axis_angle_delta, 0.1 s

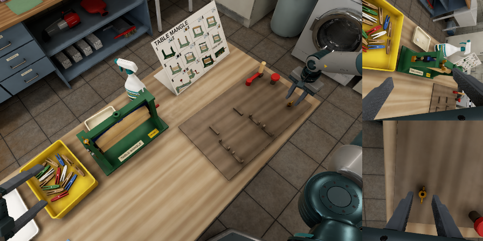R 55 -828 61, 0 0 -100, 84 -55 1, 41. L 797 -76 299, 1 -79 -62, 1 -62 79, 128. Base. Camera 313 -73 994, 20 -45 -87, -94 -34 -4

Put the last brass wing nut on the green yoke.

right position: 0.1 0.0 -1.6; rotation: -0.20 0.98 0.00 0.5
left position: 0.0 0.0 0.0
base: 0.0 0.0 0.0
